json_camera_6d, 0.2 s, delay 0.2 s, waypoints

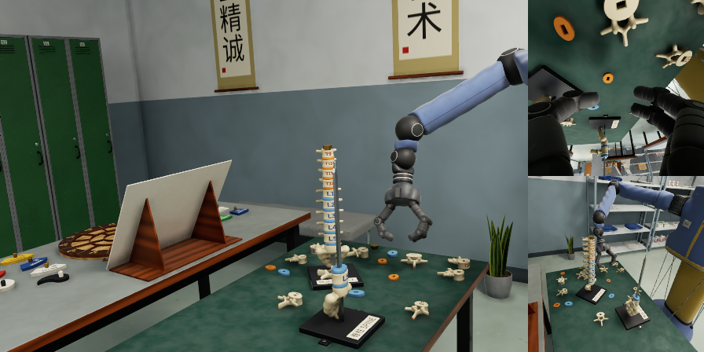R 422 195 1479, -10 96 -28, 83 -7 -55, 50, tips 0 -37 160, 15 36 161, -15 35 161. Base. Camera 596, -7 -98 -18
{"arm": {"position": [0.422, 0.195, 1.479], "rotation": [0.546, 0.284, 0.788, 0.832, -0.073, -0.550], "gripper": 0.050, "thumb": [0.000, -0.037, 0.160], "index": [0.015, 0.036, 0.161], "middle": [-0.015, 0.035, 0.161]}, "base": [0.000, 0.000, 0.000]}

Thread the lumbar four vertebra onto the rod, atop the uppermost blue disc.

{"arm": {"position": [0.454, 0.206, 1.523], "rotation": [0.571, 0.281, 0.771, 0.813, -0.068, -0.578], "gripper": 0.050, "thumb": [0.000, -0.037, 0.160], "index": [0.015, 0.036, 0.161], "middle": [-0.015, 0.035, 0.161]}, "base": [0.000, 0.000, 0.000]}
